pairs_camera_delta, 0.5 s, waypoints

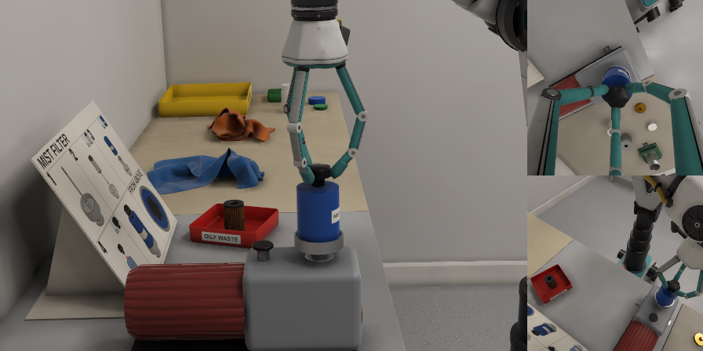R 71 -7 1080, 3 96 29, 50 24 -83, 30, tips 0 -18 199, 20 12 199, -19 12 199. Camera 577, -3 -95 -30

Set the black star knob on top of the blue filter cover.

position x=+2 y=+1 z=+1 rotation rx=+1.2 ry=+36.3 rz=+11.0 grip=-15 thumb thumb_x=+0 thumb_y=+11 thumb_z=-3 index index_x=-24 index_y=-10 index_z=-8 middle middle_x=+22 middle_y=-9 middle_z=-8
